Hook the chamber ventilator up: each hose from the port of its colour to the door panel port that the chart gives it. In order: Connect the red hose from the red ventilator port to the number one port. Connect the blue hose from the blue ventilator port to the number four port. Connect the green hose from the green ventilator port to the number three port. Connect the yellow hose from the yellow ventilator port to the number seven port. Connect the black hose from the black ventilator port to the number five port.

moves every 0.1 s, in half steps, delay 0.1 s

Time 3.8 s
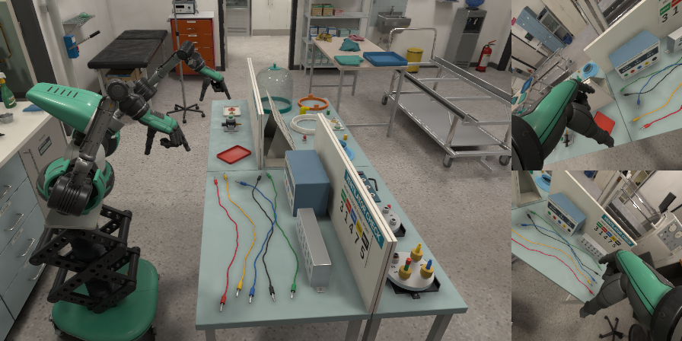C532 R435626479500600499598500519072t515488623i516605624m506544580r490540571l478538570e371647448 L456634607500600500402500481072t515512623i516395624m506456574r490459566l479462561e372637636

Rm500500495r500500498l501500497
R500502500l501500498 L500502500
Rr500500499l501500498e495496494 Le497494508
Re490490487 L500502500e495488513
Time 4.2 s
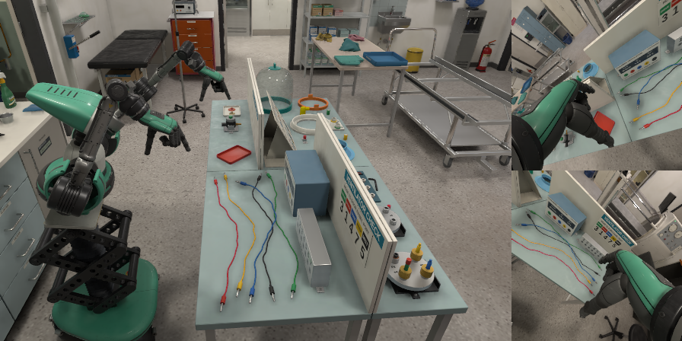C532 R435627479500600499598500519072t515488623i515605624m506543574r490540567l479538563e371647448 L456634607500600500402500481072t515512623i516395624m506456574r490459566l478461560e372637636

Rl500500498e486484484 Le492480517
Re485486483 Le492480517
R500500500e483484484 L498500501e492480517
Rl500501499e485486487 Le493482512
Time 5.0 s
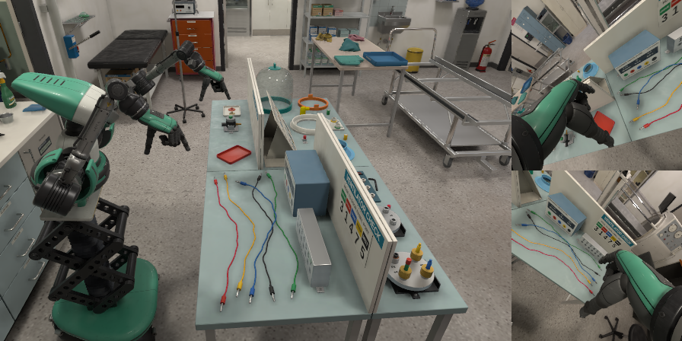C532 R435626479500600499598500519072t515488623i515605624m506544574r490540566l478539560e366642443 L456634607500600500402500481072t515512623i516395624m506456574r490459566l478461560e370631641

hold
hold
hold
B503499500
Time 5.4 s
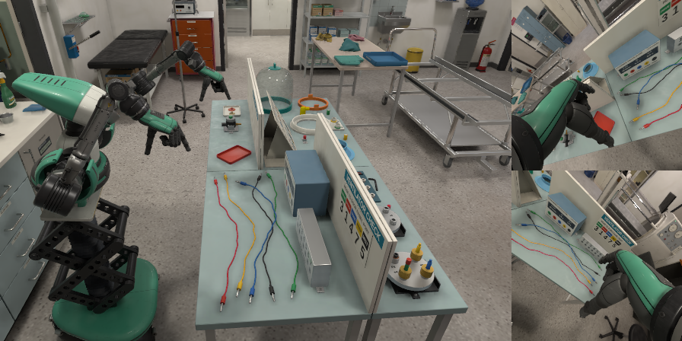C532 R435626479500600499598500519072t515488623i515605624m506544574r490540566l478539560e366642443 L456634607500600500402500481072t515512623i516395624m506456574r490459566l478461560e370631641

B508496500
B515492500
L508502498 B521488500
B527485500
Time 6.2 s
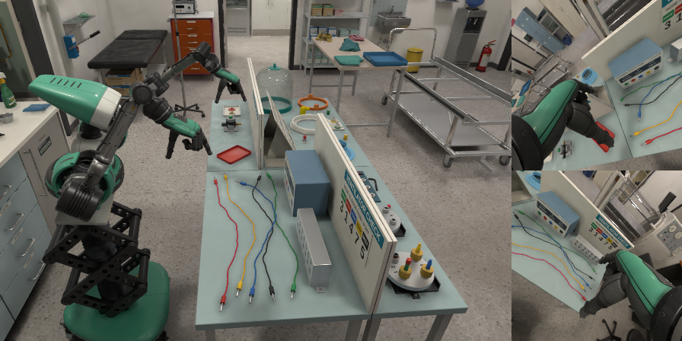C532 R454626473500600499598500519072t515488623i515605624m506544574r490540566l478539560e383642438 L475634601501600500402501481072t515512623i516395624m506456574r490459566l478461560e387631636

B539479500
B538480500
B536481500
B533483500
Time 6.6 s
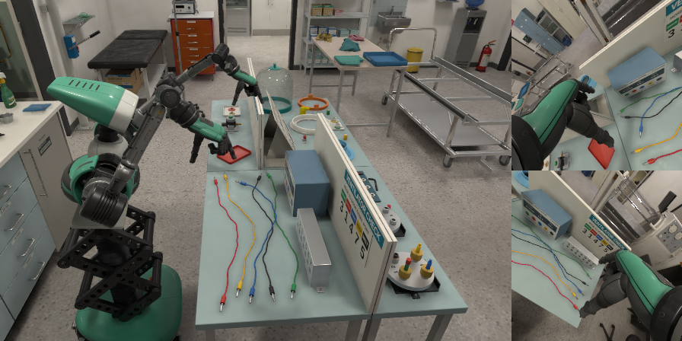C532 R472627468500600499598500519072t515488623i515605624m506544574r490540566l478539560e401642433 L493634596500600500402500481072t515512623i516395624m506456574r490459566l478461560e404631630

B529485500
B524487500
B518490500
B512494500
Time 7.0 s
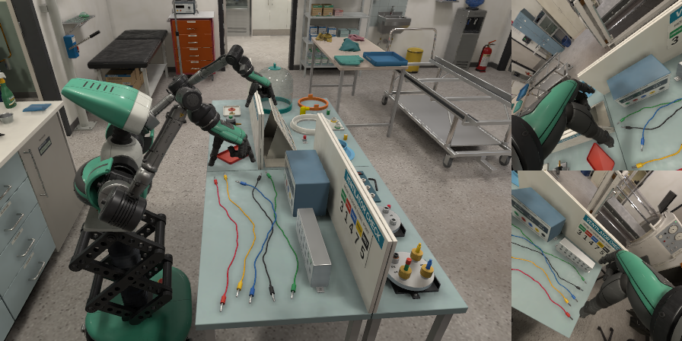C532 R484627464500600499598500519072t515488623i515605624m506544574r490540566l478539560e414642429 L504634592500600500402500481072t515512623i516395624m506456574r490459566l478461560e418631626

hold
hold
hold
hold
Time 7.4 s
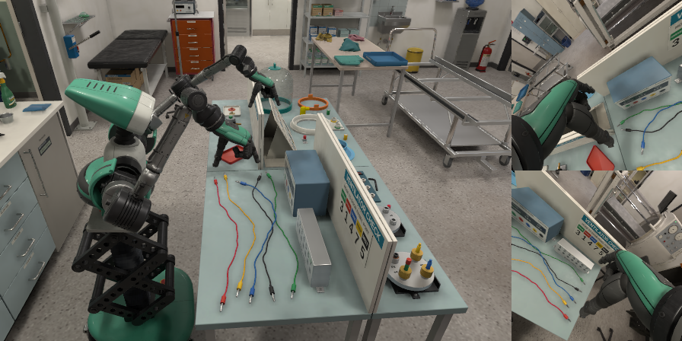C532 R487627463500600499598500519072t515488623i515605624m506544574r490540566l478539560e418642428 L508634591500600500402500481072t515512623i516395624m506456574r490459566l478461560e421631625

hold
hold
hold
hold
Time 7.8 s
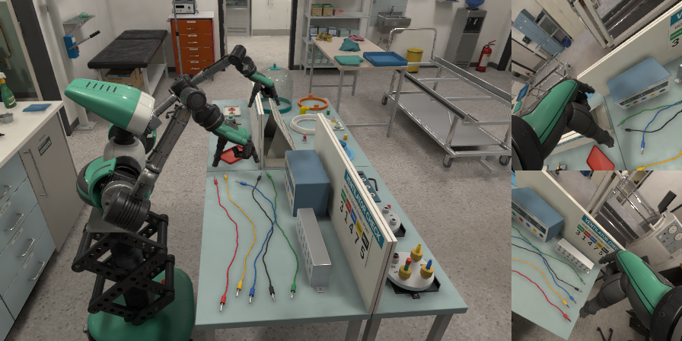C532 R487626463500600499598500519072t515488623i515605624m506544574r490540566l478539560e417642428 L507634591500600500402500481072t515512623i516395624m506456574r490459566l478461560e421631625

hold
hold
L496504495503500501500
L490510487507500501500
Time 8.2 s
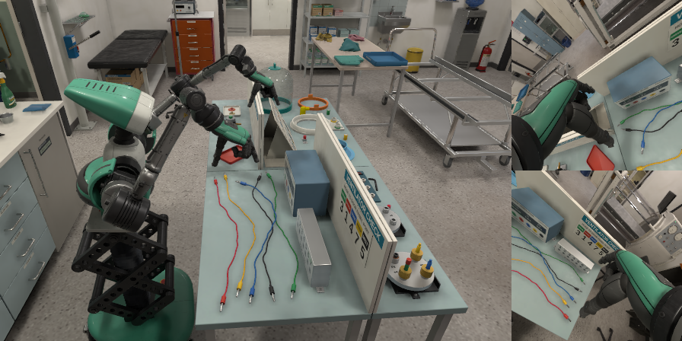C532 R486626463500600499598500519072t515488623i515605624m506544574r490540566l478539560e418642428 L507634592500600500402500481072t515512623i516395624m506456574r490459566l478461560e421631625

L480516481512500501500
L470524474514500502500e492492506
L461536470520500504500e487488506
L452548469525500506500e486490509
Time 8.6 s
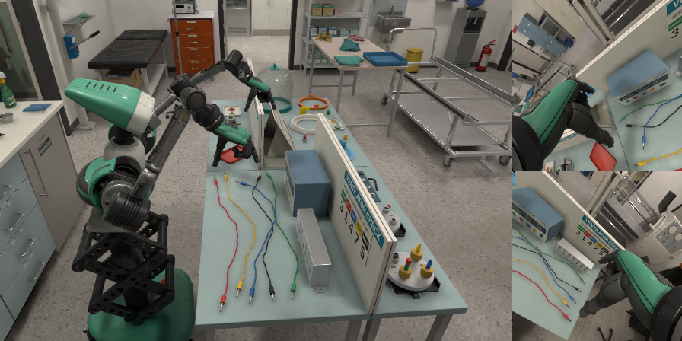C532 R487626463500600499598500519072t515488623i515605624m506544574r490540566l478539560e418642428 L502639587499600509402501481072t515512623i516395624m506456574r490459566l478461560e420631626

L445560473528500507500e486488509
L438572476529498506500e485490511
L431580484532498507500e486490509
L425586496533498509500e485492511
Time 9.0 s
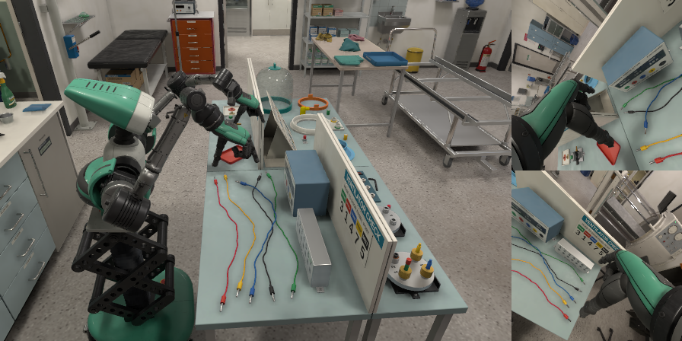C532 R487626463500600499598500519072t515488623i515605624m506544574r490540566l478539560e417642428 L490652583495595529402501481072t515512623i516395624m506456574r490459566l478461560e417628628

L421588506531498510500e485490509
L416588515530498508500e483490510
L416584524529498506500e483490510
L419576529528498507500e486492509
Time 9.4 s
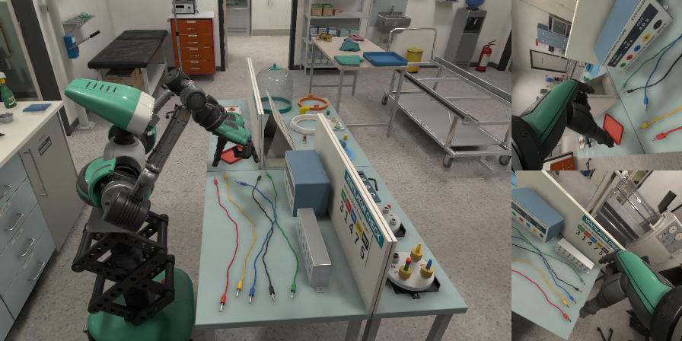C532 R487626463500600499598500519072t515488623i515605624m506544574r490540566l478539560e418642428 L476668585491587548402501480072t515512623i516395624m506456574r490459566l478461560e413626631

L426564530523498507500e488494508
L434554529520500506500e490496507
L446542526516500506500e491496504
L459530521511500506500e493496503
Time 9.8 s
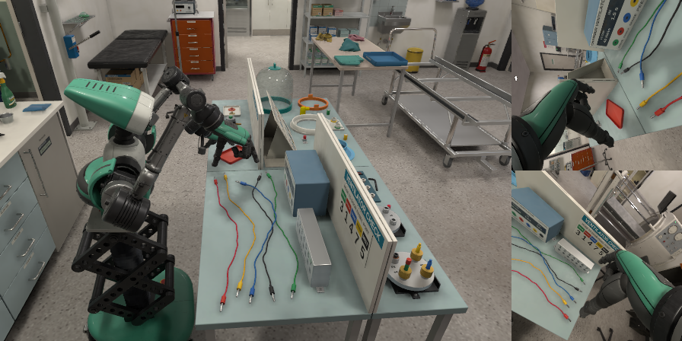C532 R486626463500600499598500519072t515488623i515605624m506544574r490540566l478539560e418642428 L460682591487577563402501479072t515512623i516395624m506456574r490459566l478461560e410625633

L476518514508498503500
L489506505
L496502502
hold
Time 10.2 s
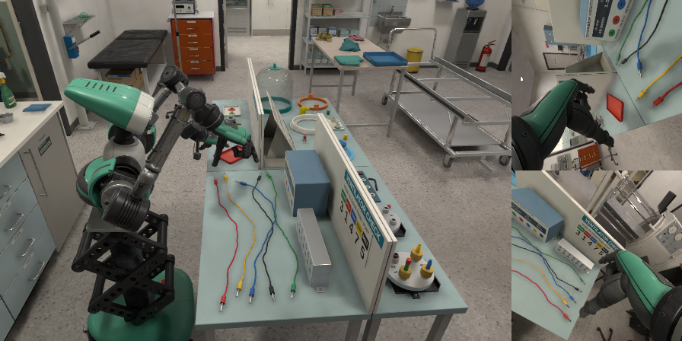C532 R486626463500600499598500519072t515488623i515605624m506544574r490540566l478539560e417642428 L454686595486573567402501478072t515512623i516395624m506456574r490459566l478461560e409624633

hold
R496512495496502500500t500501500i500495501 L500504500t500499500i500501500e496494497
R493528490491504500500t500506502i500489502e499524489 L497510499t500494502i499506502e494490492
R491550480487506500500t500511501i500484501 L495518498t500489501i500511501e494486487
R487568473485506501500t500515501i500486500 L495524498t500485501i500515501e501492488
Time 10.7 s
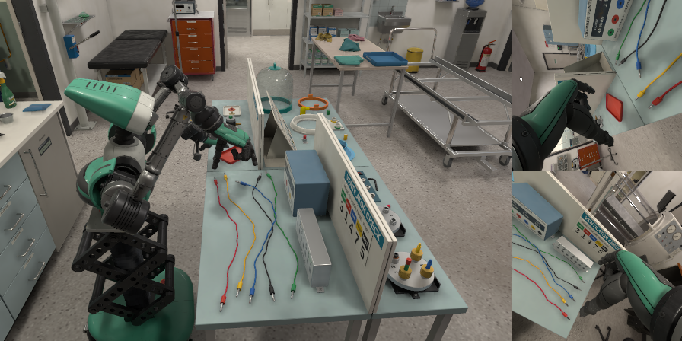C532 R486629463500600496598500518068t515489623i515600625m506544574r490540566l478539560e417644427 L454688595485573567402500478069t515511623i515396624m506456574r490459566l478461560e409623633

R486578469484506499500t500512500i500489500 L493528499t500488500i500512500e508500494
R484580470482508500500t500510500i500489500 L493532499t500490500i500510500e514508496
R484578470482508500500t500511500i500487500 L493532499t500489500i500512500e512508497
R484580470483508501500t500512500i500488500 L494532501t500487500i500512500e511508495
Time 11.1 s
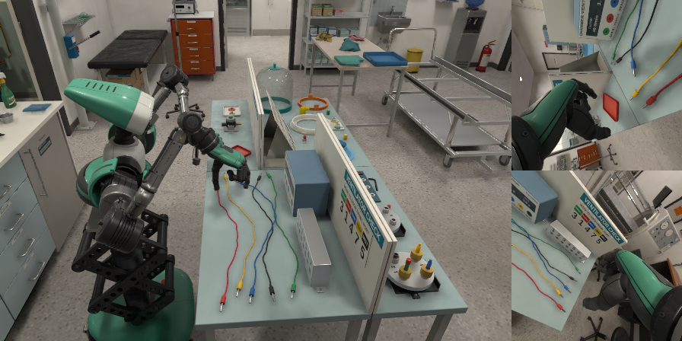C532 R483644456501599485599501513044t515505624i515584625m506544574r490540566l478539560e412655421 L452693595485572567402500478046t515495625i515412625m506456574r490459566l478461560e410623631

R486580469483506501500t500511500i500488500 L494530501500502500500t500489500i500511500
R486578469482506500500t500510500i500495500 L496530500t500490500i500512500
R484578470482508500500t500509500i500495500 L496530500t500491500i500507500
R484578470482508500500t500509500i499497500 L497532499t500491500i500506500
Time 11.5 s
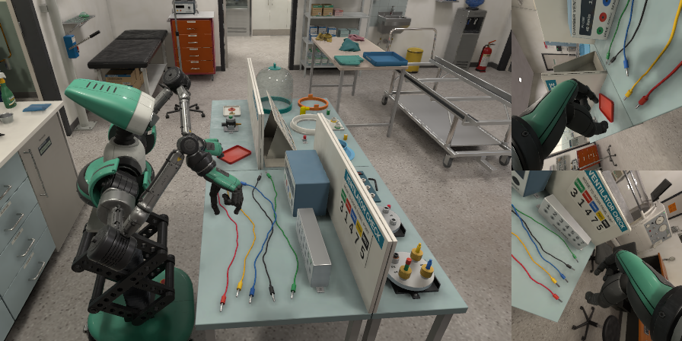C532 R480659450500596474600503509026t515516625i516571626m506543574r490540566l478539560e406667417 L451699595486572567402500479027t515483625i515425626m506456574r490459566l478461560e413625630

R484580470482508500500t501507499i501489498m500500499r500500499l500500499 L497532499t500498499i500505499
R486580469482508500500t500501500i500498500m500500501 L500532500t501486496i502518495m500500498r500500498l501500498
R486580471483508501500t500505499i500495499m500500501 L500530500t500499500i500501500m500500501r500501500l501500500
R487580473483506501500t501516496i502488496m500500498r500501498l501500498 L501530502t501488497i501509497m500500499r500500499l500500499
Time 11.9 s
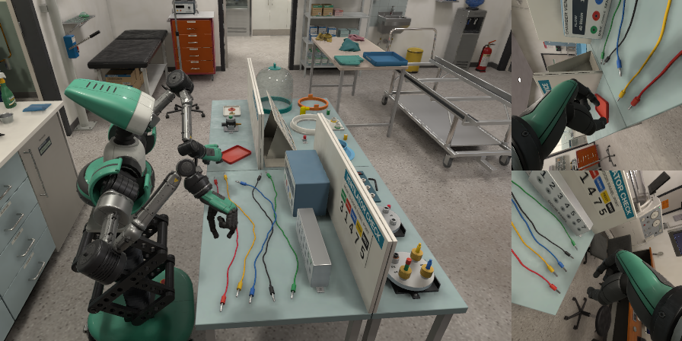C532 R477678442498592460600502502012t516526624i516563625m506543573r490540566l478539559e397677416 L451707594486572567402500479012t515474624i516436624m506457574r490459566l479461560e416628628

R489582476482506500500t499501500i499502500m500501500r500500501l501500501 L503532501t499505502i498492503m500500501r500500501l500500501
R492584479482508500500r500500501 L504532500i499495501
R497584484482508500500t499491502m500500502l500500501 L504530500t499506502r500500501
R501586488482506500500t500496501 L507530501e515510489
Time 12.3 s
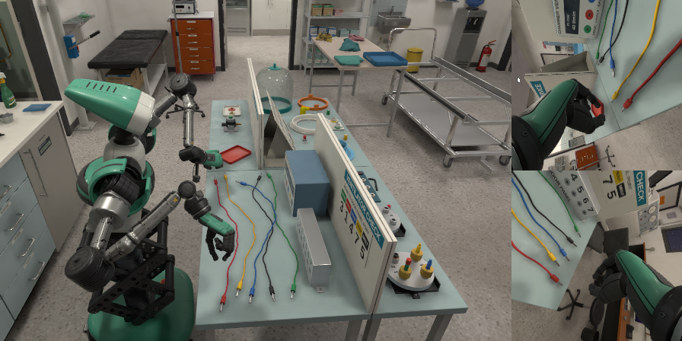C532 R475693437496587450600503497003t516534623i516559624m506544573r490540565l479539559e388683416 L451713595486572567402500479006t516469623i516438624m506457574r490460565l478461559e420631627

R506588495482506500500 L506530499e515510489
R509586500482508500500 L504530500e515514489
R511578504484508499500 L504528500e514516491
R511566504486506498500 L505524502e511512490
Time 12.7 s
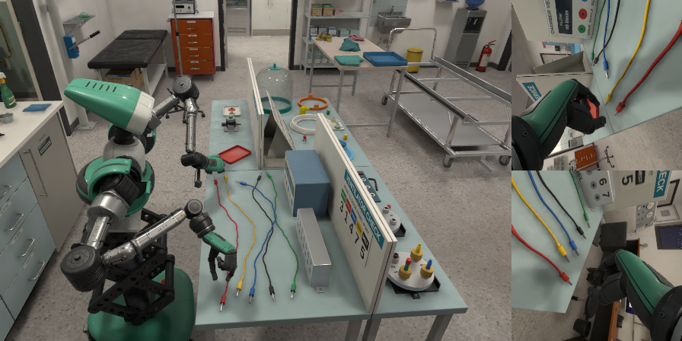C532 R475713434493578438600502491013t515527625i515566625m506544575r490540566l479539559e386682415 L453720595486573567402500479013t515473625i515434625m506457574r490460566l479461560e423634625

R507548501488504499500 L503516501
R504530500493502499500 L500510500
R501512502
R501502502
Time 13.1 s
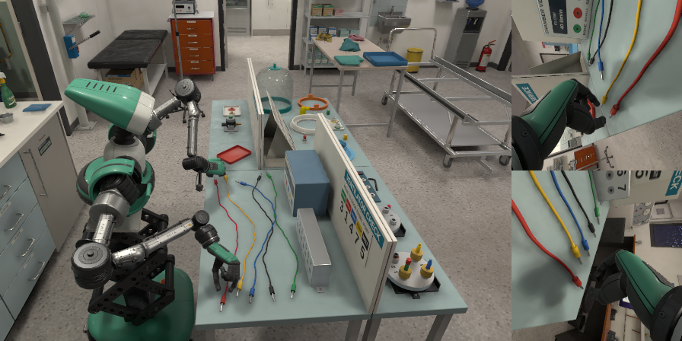C532 R477724434491573432599500487013t515527625i515566625m506544575r490540566l479539559e392679415 L454724595486573567402500479013t515473625i515434625m506457574r490460566l479461560e425635623

hold
hold
hold
R496516497498498501500 L499516503501500502500
R493532494498496501500 L499532507
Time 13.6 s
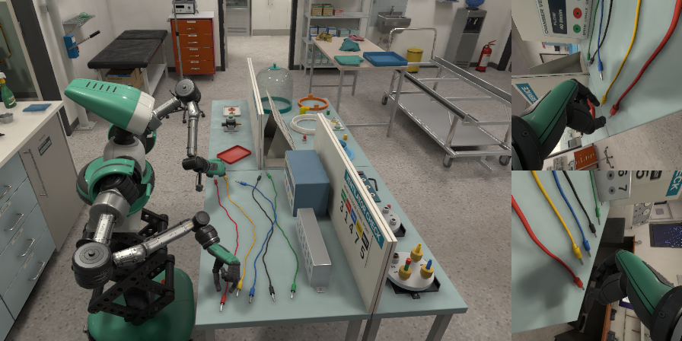C532 R477725435492573432599500488013t515527625i515566625m506544575r490540566l479539559e392679415 L454724595486573567402500479013t515473625i515434625m506457574r490460566l479461560e425635623

R491538495500496500500 L496538506500498500500
R494530496502496499500 L497530504
R497522499 L499522503
R499516498 L500516500
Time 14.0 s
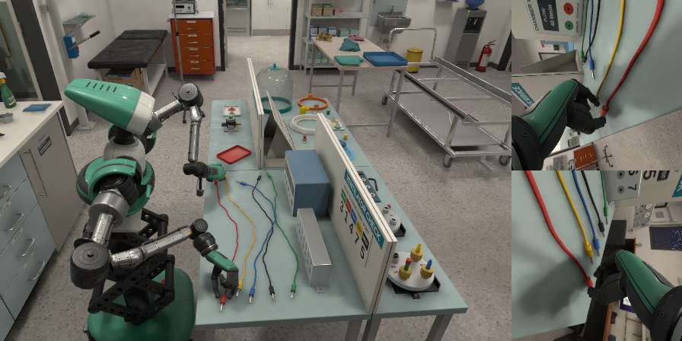C532 R476732434494573432600500491013t515527625i515566625m506544575r490540566l479539559e390679415 L453731596485572567402500478013t515473625i515434625m506457574r490460566l479461560e428640622

R500512500 L500512500
R500510500 L500510500
R500506500 L500506500
hold
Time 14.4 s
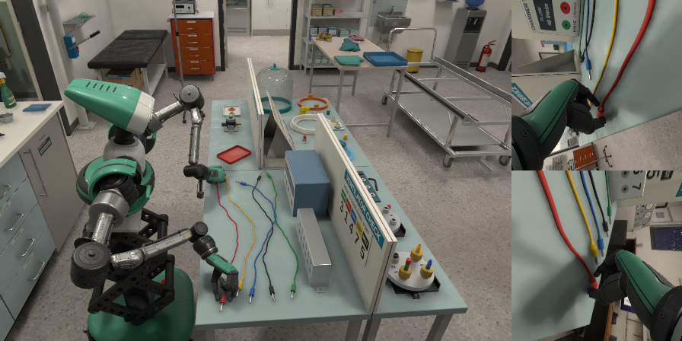C532 R476734434494573432600500491013t514527624i515566625m506544575r490540566l479539559e391679415 L453734596485572567402500478013t514473625i515434625m506457574r490460566l479461560e429641622

hold
Lt501500500
Li500499501
Rt502500500i500501501 Lt502500500
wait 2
R501502502t501503500i500498500 Lt501497500i500503500
Rt501505500i501494500 L500502500t501495500i501506500
hold
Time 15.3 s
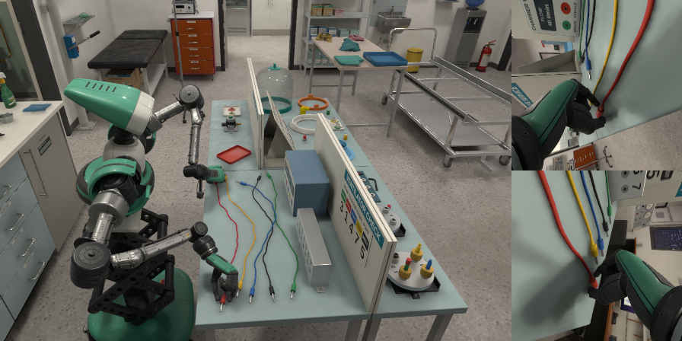C532 R476734434494573432600500491012t514527624i515566626m506544575r490540566l479539559e391679415 L453734596485572567402500478012t514473624i515434626m506457574r490460566l479461560e429642621

R501502502t501505500i501493500 Lt501495500i501507500
Rt501505500i501492499 Lt500495500i501508499
Ri501492499 Lt500495500i501509499
Rt500505500i501491499 Lt500495500i501510499
